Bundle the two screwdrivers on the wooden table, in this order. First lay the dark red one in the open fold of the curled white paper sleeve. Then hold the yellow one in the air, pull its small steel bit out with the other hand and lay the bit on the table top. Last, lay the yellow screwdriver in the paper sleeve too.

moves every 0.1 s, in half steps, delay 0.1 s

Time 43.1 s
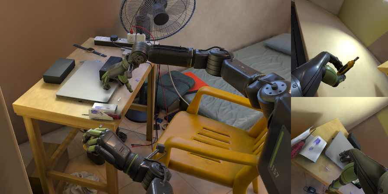C534 R474666513506597524403500524096t515489623i523605624m506604626r490540566l479539559e570619484 L462643403416538539534593484016t516474624i524442625m508445625r490457556l478459551e520631306

hold
R500486475500502500500t500511501i500490500m500489499
R499476447m500488500
R498466425497504501500t500514501i500491500m500489500e499488502
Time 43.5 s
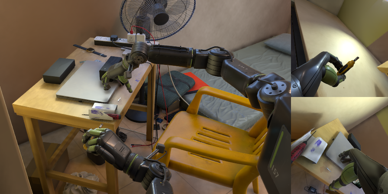C534 R474664509506597523403500525089t515494624i523596626m506600625r490540566l479539559e570619484 L462643403416538539534593484016t516474624i524442625m508445625r490457556l478459551e520631306

R498462415496504501500t500512500i500491499m500488500
R498458408496504501500t500512500i500489500m500488500 Lt503466487i498514494
R497460404496504501500t500512500i500490500m500488500
R497458404497504501500t500511500i500488500m500488500
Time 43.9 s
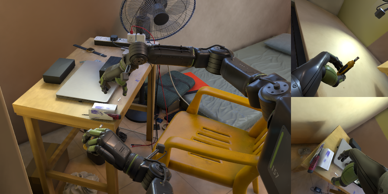C534 R473657491506598521404500528060t515509624i523584626m506585625r490540566l479539559e569617484 L462643403416537539534593484016t516474624i525443625m508445625r490457556l478459551e520631306

R498458402497504501500t500502500i500499500m500499500 Li497512496
R499458404496504499500t501514498i500493499m500493498r500500498l500500499
R497458404496504499500t500503500i500496500m500496500r500500501l501500500
R497460404496504501500t499503500r500500501
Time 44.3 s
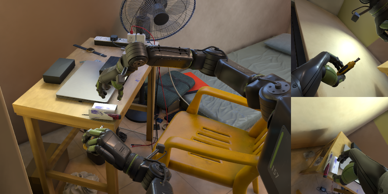C534 R472649471506598518405500531040t516521624i523575625m506576625r490540565l479539559e563617482 L462643403416537539534593484016t515474624i526443626m508444625r490457556l478459551e520631306

R497460404497504501500t500509498i500494499m500495499r500500499l500500499
R497458404497504501500t500499500i501500500m500499500r499500500l500500501e448492472
R497458404496504501500i500501500l500500501
R499458404496504499500r500500501l500500501
